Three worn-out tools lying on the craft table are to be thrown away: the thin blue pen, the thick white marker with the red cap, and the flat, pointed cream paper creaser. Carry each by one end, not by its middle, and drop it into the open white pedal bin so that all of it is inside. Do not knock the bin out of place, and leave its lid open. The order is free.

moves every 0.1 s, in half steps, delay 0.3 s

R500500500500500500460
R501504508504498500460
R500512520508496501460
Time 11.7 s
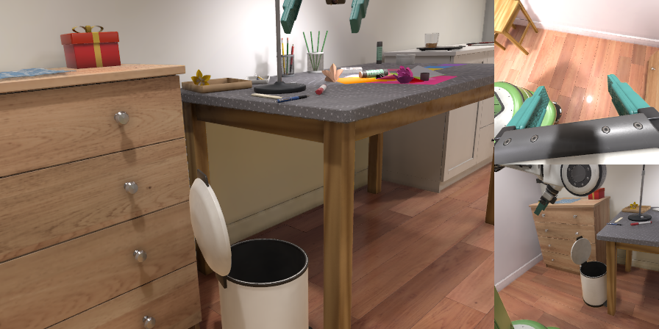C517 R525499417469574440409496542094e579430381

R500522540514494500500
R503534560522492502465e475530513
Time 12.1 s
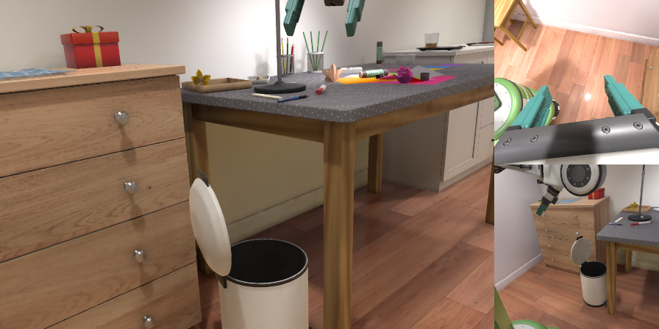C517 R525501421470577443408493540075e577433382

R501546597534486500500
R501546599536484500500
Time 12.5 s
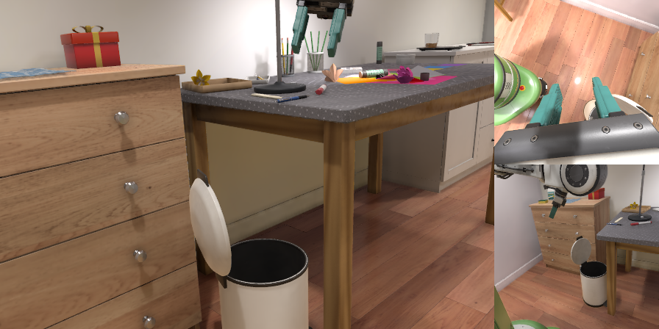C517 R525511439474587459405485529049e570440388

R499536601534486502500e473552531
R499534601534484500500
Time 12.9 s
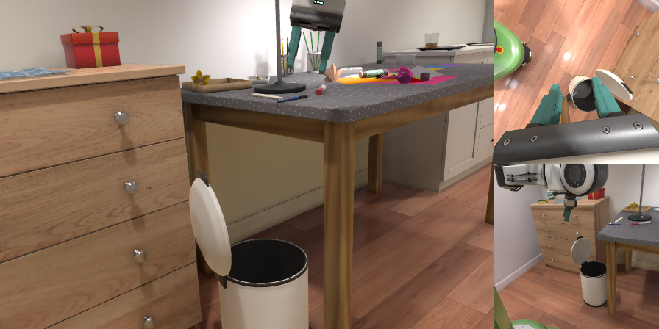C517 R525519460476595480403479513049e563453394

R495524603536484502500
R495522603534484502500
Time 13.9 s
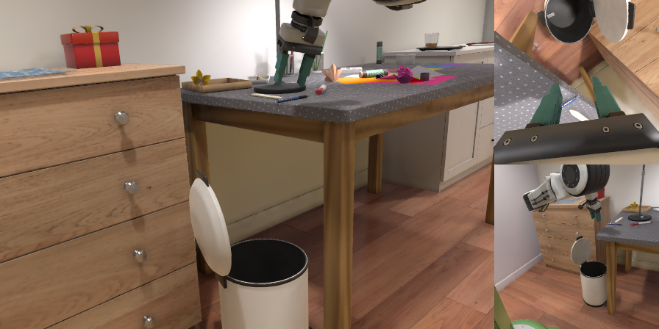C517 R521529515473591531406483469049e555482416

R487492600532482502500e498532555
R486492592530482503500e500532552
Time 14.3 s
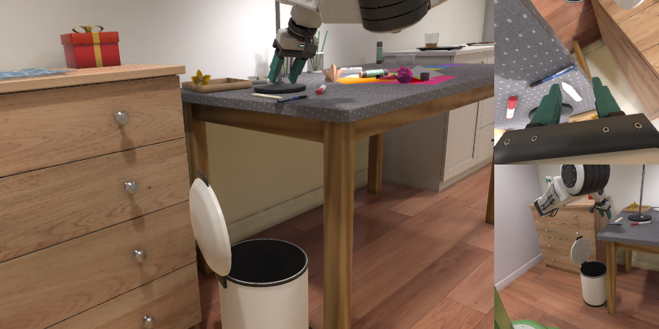C517 R518529536467581548412491454049e554490427

R491492549516492502500
R492492533512494501500
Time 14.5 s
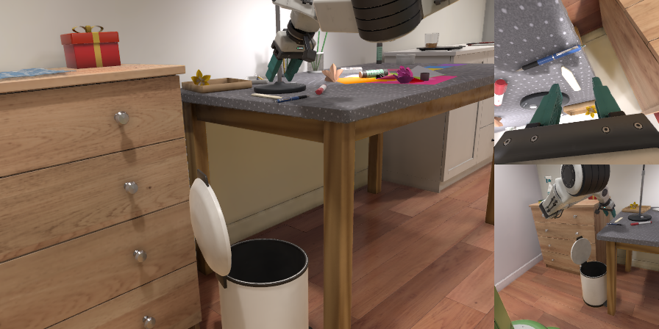C517 R516528545463576553415495448049e554493433

R496496519506496501500
hold
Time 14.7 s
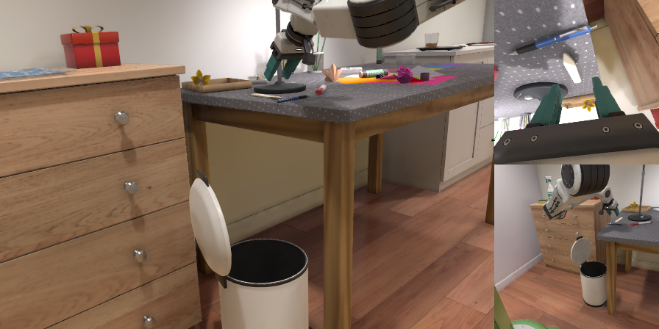C517 R515527550461573557416499445049e554495436

hold
hold
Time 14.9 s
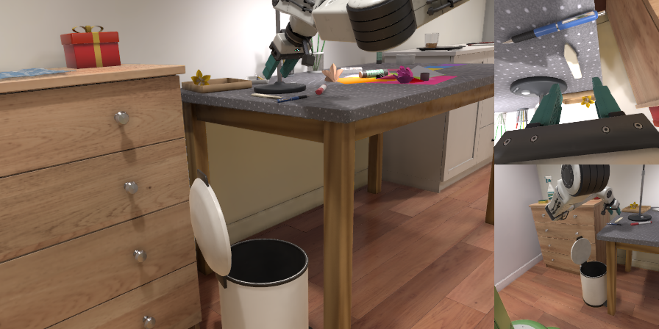C517 R515527553460571558417500444049e555496438

hold
R500510500e500512498
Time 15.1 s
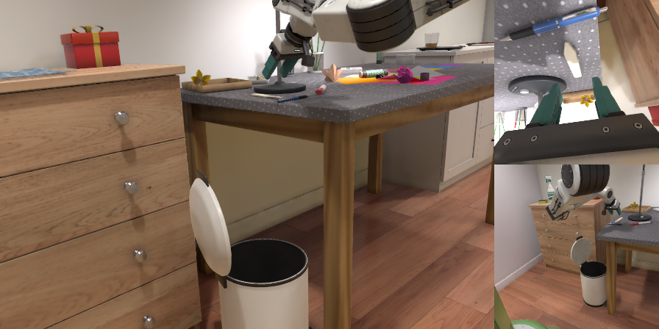C517 R515527553460571558417500444049e555496438

R500528500e500528498
R500544500e502542498
R500546500e502546498
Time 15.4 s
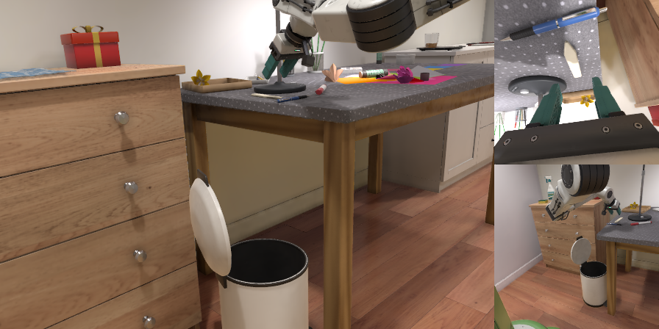C517 R515528553460571558417500444049e555496438

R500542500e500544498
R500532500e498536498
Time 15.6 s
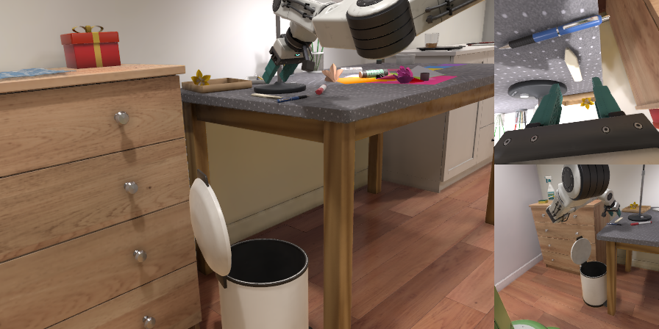C517 R515533553460571558417500444049e555501438

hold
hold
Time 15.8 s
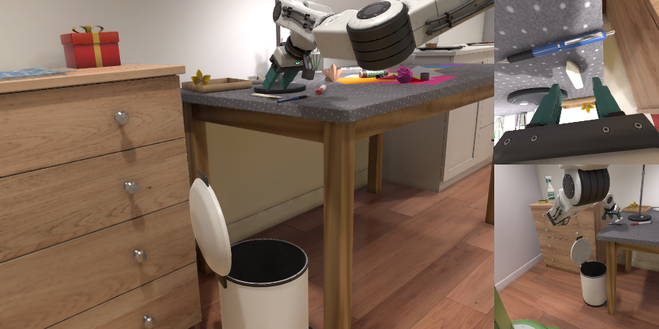C517 R515537553460571558417500444049e555506438

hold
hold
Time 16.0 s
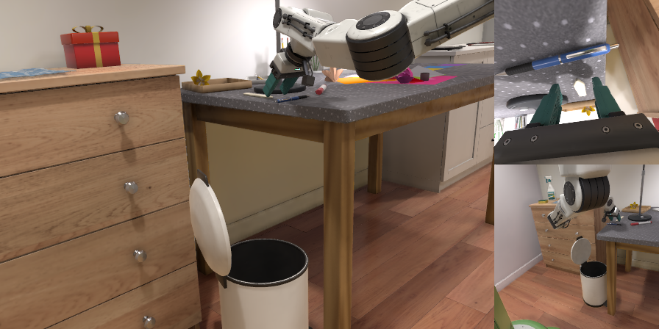C517 R515539553460571558417500444049e554508438

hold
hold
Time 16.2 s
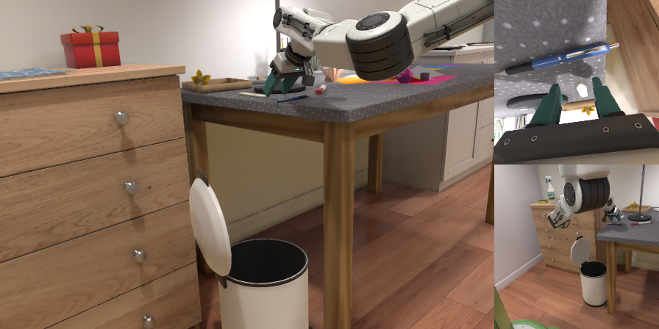C517 R515539553460571558417500444049e554508438

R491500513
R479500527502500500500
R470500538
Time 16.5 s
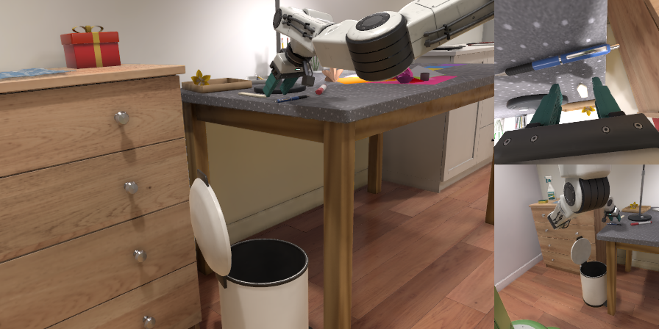C517 R515539553460571558417500444049e554508438

R468500542
R470500540
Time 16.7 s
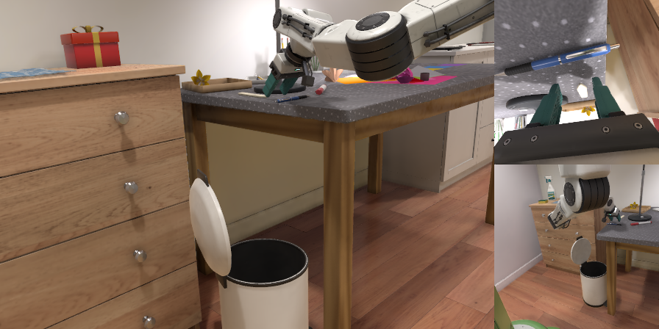C517 R514539555460571558417500444049e554507441

R474500533
R480500522
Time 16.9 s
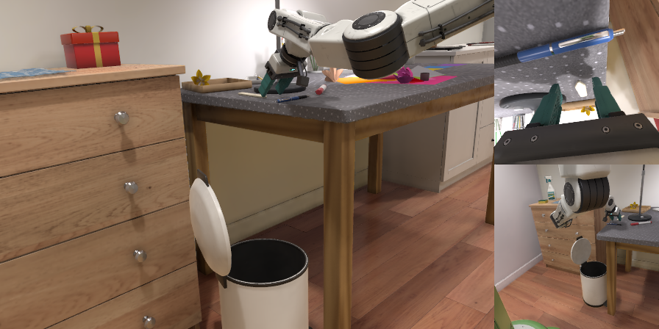C517 R510539559460571559417500444049e553506445

R486498516
R493498509
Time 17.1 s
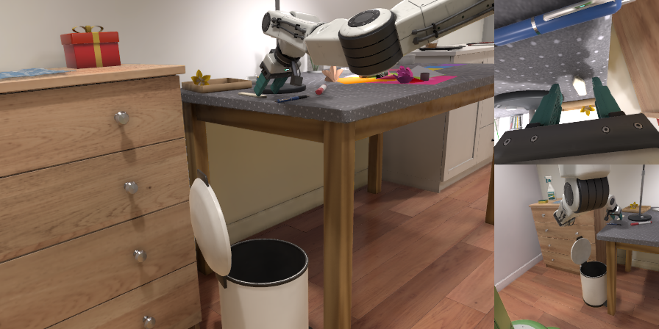C517 R507539563460571559417500444049e553505450

hold
hold
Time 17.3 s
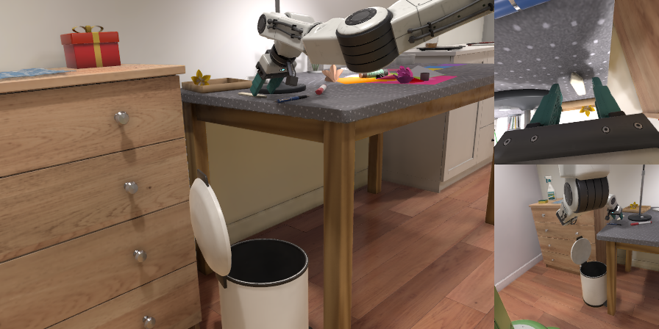C517 R505540565460571559417500444049e553505452

R500506498500500500484
R500512498500500500460
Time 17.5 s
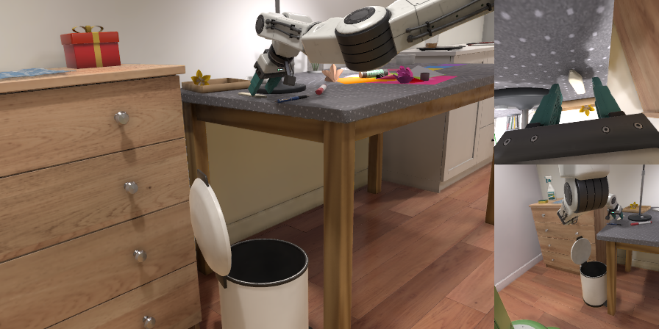C517 R504539566460571559417500444049e553505452

R500510498500500500460
R500502500500500500460e498494500
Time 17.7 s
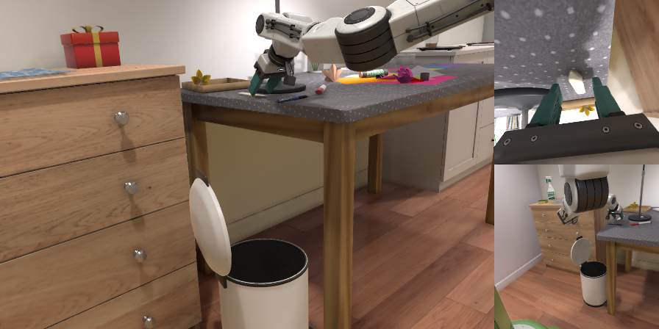C517 R504540566460570559417500444049e553505452

hold
R500498500500500500461
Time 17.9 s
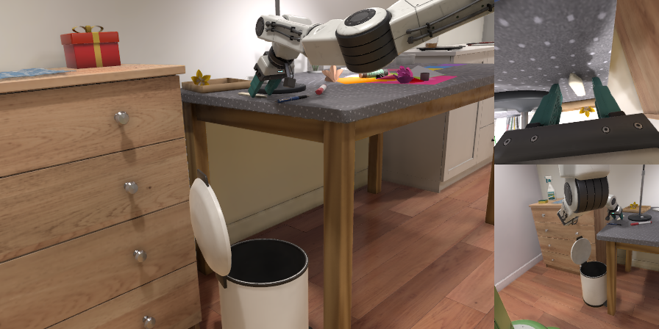C517 R504541565460571559417500444048e553506452

R500500500
hold
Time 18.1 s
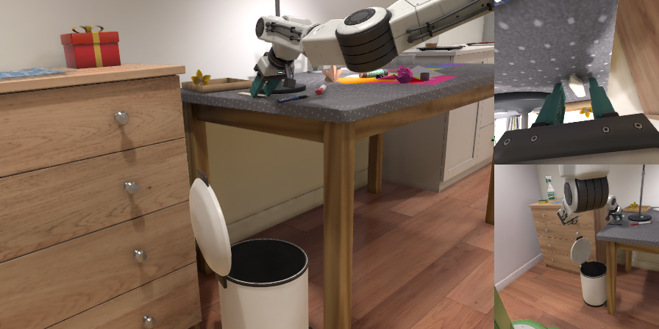C517 R504541566460571559417500444030e553504452

hold
hold
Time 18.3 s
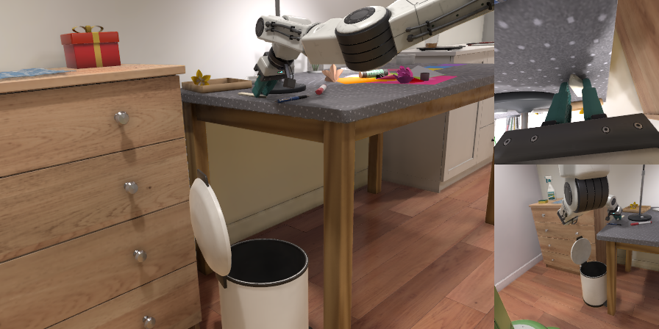C517 R504541565460571559417500444012e553504452

hold
R500496500
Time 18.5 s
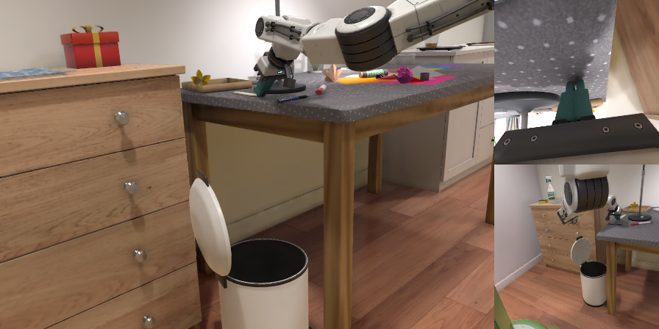C517 R504541565460571559417500444000e553505452

R500482500
R500466500
R500452500
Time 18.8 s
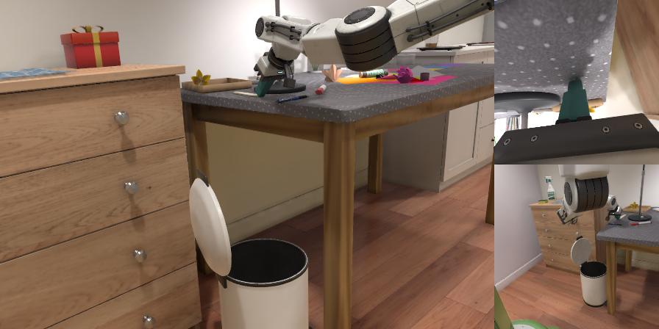C517 R504541566460571559417500444000e553504452

R502446500
R502452500
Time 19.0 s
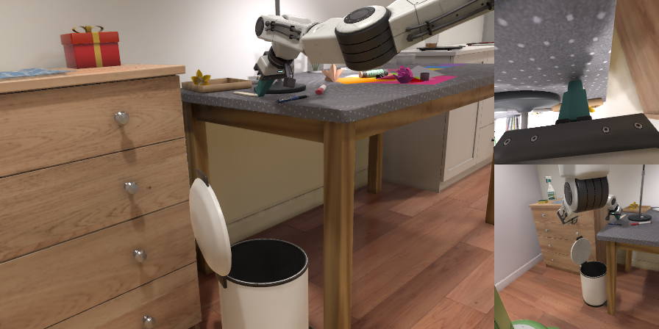C517 R504539566460570559417500444000e552503452

R500464500
R500482500
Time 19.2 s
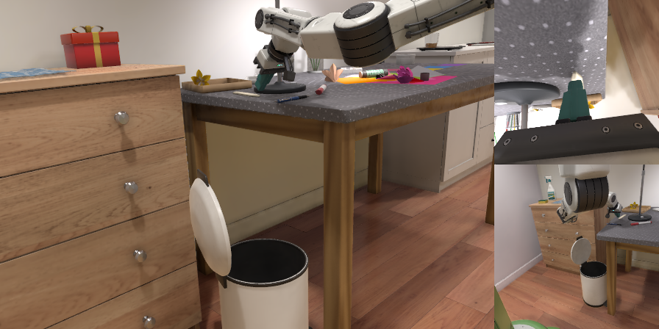C517 R504534566460571559417500444000e551501452

R500492500
hold
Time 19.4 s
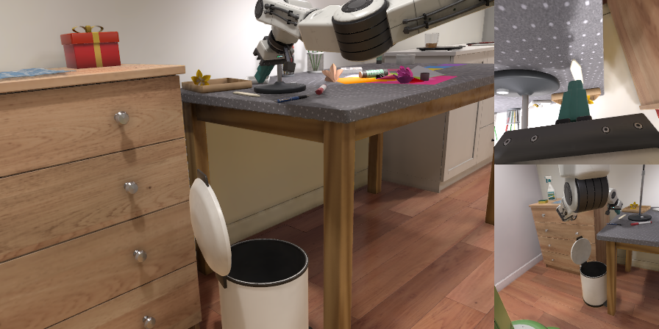C517 R504529566460571559417500444000e551499452

hold
hold
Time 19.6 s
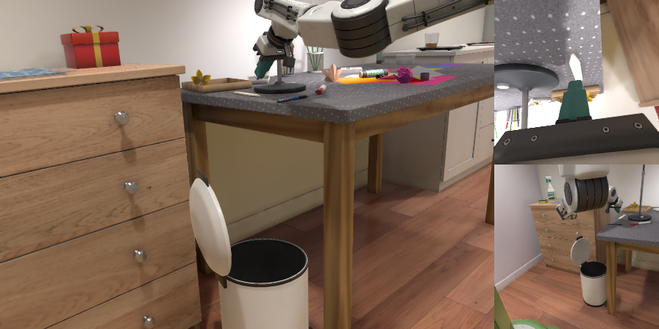C517 R504527566460571559417500444000e550498452

R493504509500500500540e497492510
R488508517500502500540
R487512524500502500540
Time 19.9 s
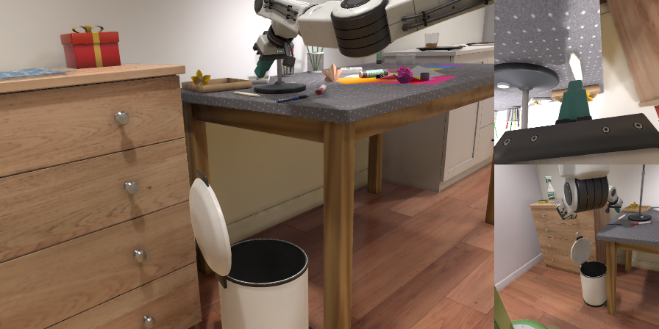C517 R504527566460571559417500444000e550498452

R485516524500500500540
R484522522500500500540
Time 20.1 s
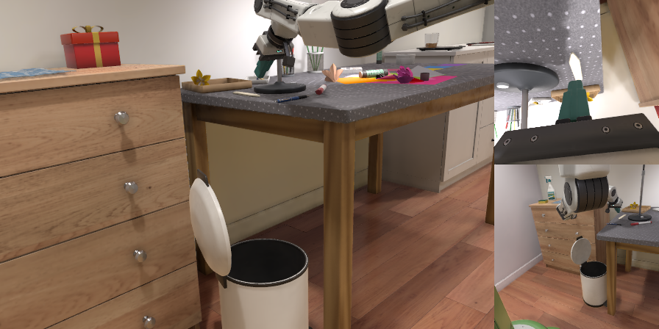C517 R503528567460571559417500444000e550497454

R486526520500502500540
R492526515500502500532
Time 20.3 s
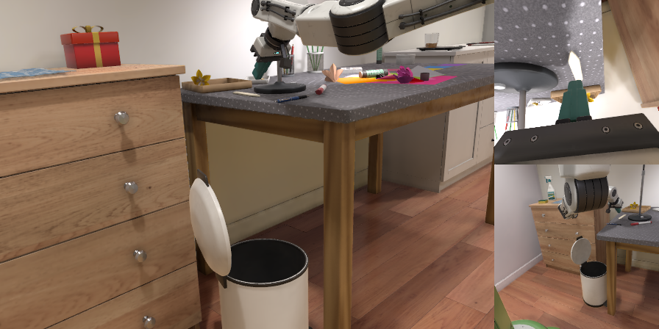C517 R502529569461571559417500444003e550498457

R495526509
R496522504
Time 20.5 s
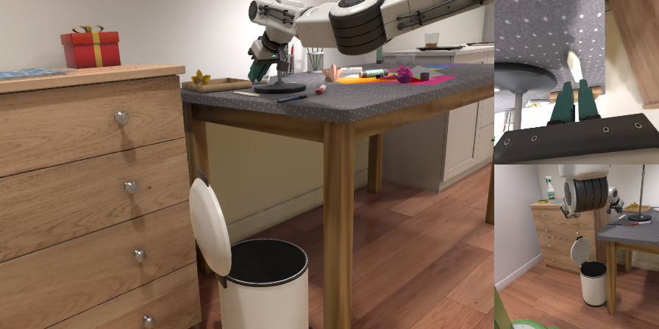C517 R500532571461571559417500445021e551498460

R498520504
R500516502
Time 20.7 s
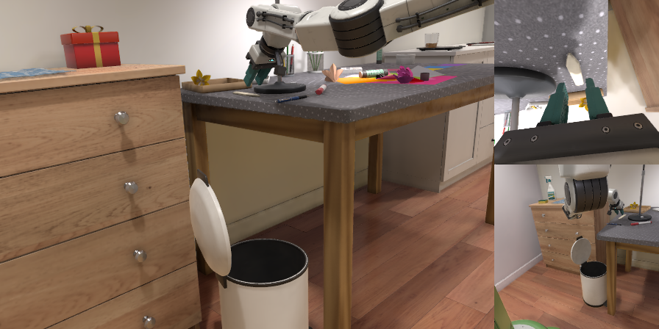C517 R499535573462571559416500445039e552500461

R500512500
R500506500
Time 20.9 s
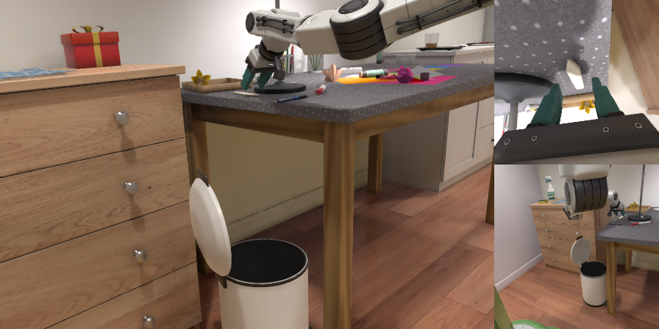C517 R499537573461571559416500445049e552501462

hold
hold
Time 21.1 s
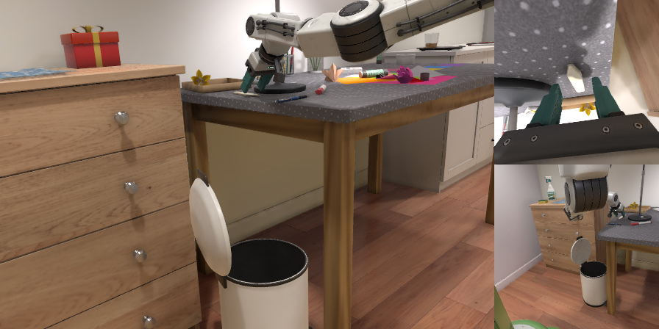C517 R499539574461571559416500445049e552501462

hold
hold
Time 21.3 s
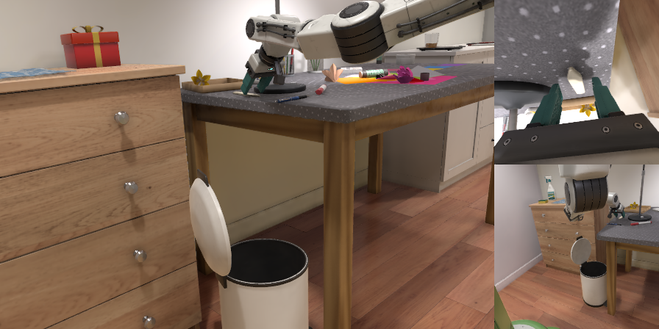C517 R499540574461571559416500445049e552502462

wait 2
R500498498
hold
R500498500
hold
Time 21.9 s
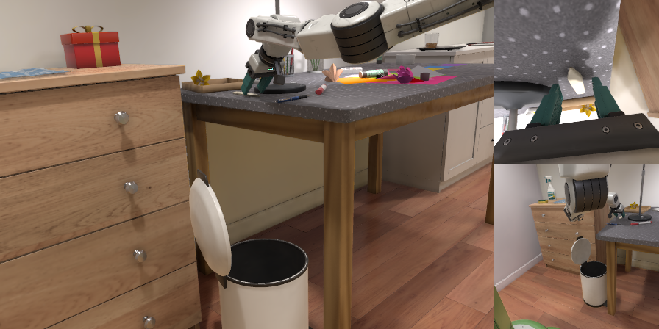C517 R499540574461571559416500445049e552502462

hold
R500506500500502500484
R500512500500502502460
R500510500500502502460
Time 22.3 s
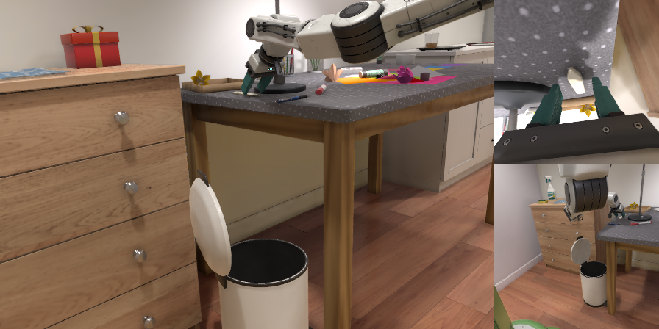C517 R499539574461571559416500445049e552502462

R500504500500500500460
hold
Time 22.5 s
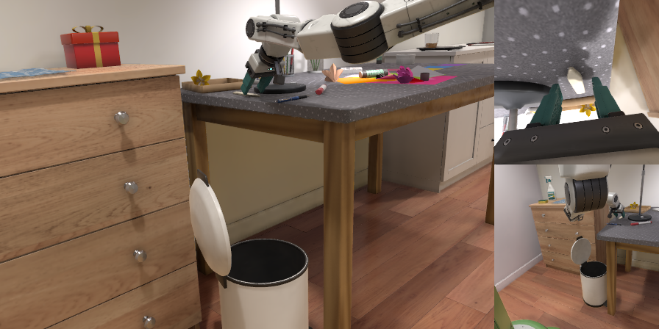C517 R499540574462571559416500446049e553502462

R502500500500500500461
hold
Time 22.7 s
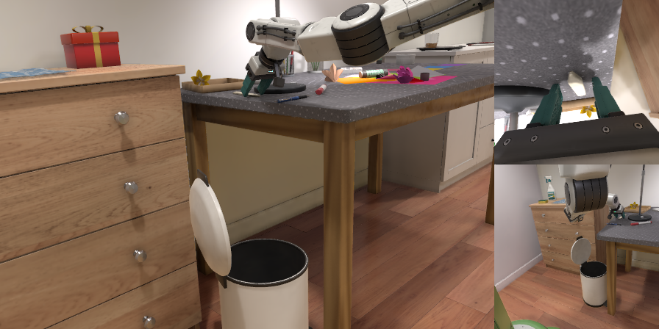C517 R499541574461570560416499446043e553503462

hold
hold
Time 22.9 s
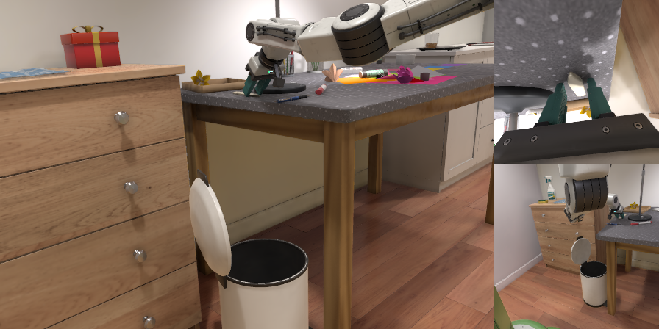C517 R499541574462571559416500446025e553503462

R500496500
R500482500
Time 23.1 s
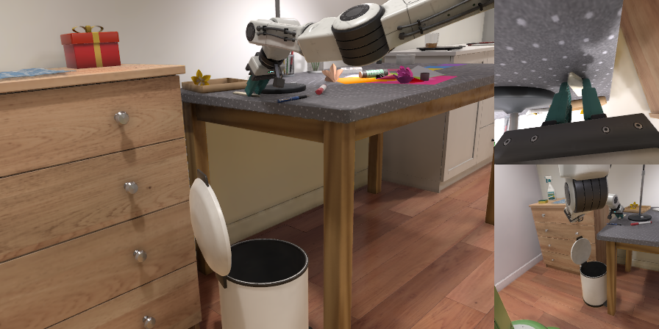C517 R499541574462571560416500446020e553503462

R500466500e492478497
R500450500e488468497
R500444500
